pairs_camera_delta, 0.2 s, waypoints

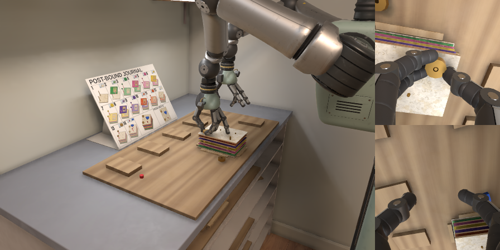R 171 -106 1303, -1 93 37, 78 24 -57, 52, tips 0 -36 145, 23 103 129, 0 34 147, -23 103 129. L 73 15 1103, -2 93 36, -90 -17 40, 15, tips 0 15 144, 23 -9 145, 0 -18 146, -23 -78 145. Base. Camera 1373, 1 -93 -37

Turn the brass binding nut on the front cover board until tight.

R: position x=+0 y=+0 z=+0 rotation rx=+0.1 ry=+0.0 rz=+0.0 grip=-1 thumb thumb_x=+0 thumb_y=+0 thumb_z=+0 index index_x=+0 index_y=+0 index_z=+0 middle middle_x=+0 middle_y=+0 middle_z=+0 ring ring_x=+0 ring_y=+0 ring_z=+0 | L: position x=+2 y=+1 z=-1 rotation rx=-0.1 ry=+5.0 rz=+2.0 grip=-14 thumb thumb_x=+0 thumb_y=-28 thumb_z=-16 index index_x=+0 index_y=+18 index_z=-10 middle middle_x=+0 middle_y=+27 middle_z=-13 ring ring_x=+0 ring_y=+0 ring_z=+0 | base forward=+0 left=+0 turn_left=+0.0
